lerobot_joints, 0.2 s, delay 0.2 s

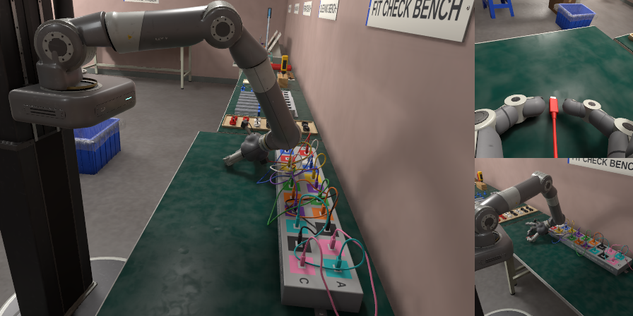R joints -19 74 10 76 12 85 -95, 413 387 765, -71 43 -55, 42 89 16, 23, tips 0 -24 158, 30 124 158, 0 22 160, -30 126 156. Torso joints 781. Base. Camera 688 -799 1280, -20 90 -39, 97 24 6
{"j1.pos": -19.2, "j2.pos": 74.1, "j3.pos": 10.0, "j4.pos": 76.5, "j5.pos": 12.3, "j6.pos": 84.6, "j7.pos": -94.9, "grip.pos": 15, "thumb_x.pos": 0.0, "thumb_y.pos": -24.0, "thumb_z.pos": 158.2, "index_x.pos": 30.3, "index_y.pos": 123.5, "index_z.pos": 157.8, "middle_x.pos": 0.0, "middle_y.pos": 21.9, "middle_z.pos": 160.1, "ring_x.pos": -30.3, "ring_y.pos": 125.9, "ring_z.pos": 155.8, "t1.pos": 781.0, "forward.pos": 0.0, "left.pos": 0.0, "turn_left.pos": 0.0}

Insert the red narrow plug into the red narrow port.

{"j1.pos": -19.1, "j2.pos": 73.3, "j3.pos": 10.0, "j4.pos": 77.1, "j5.pos": 12.2, "j6.pos": 84.8, "j7.pos": -94.7, "grip.pos": 15, "thumb_x.pos": 0.0, "thumb_y.pos": -24.4, "thumb_z.pos": 158.3, "index_x.pos": 30.3, "index_y.pos": 124.4, "index_z.pos": 156.9, "middle_x.pos": 0.0, "middle_y.pos": 22.2, "middle_z.pos": 160.2, "ring_x.pos": -30.3, "ring_y.pos": 125.0, "ring_z.pos": 156.0, "t1.pos": 781.0, "forward.pos": -0.1, "left.pos": 0.0, "turn_left.pos": 0.0}
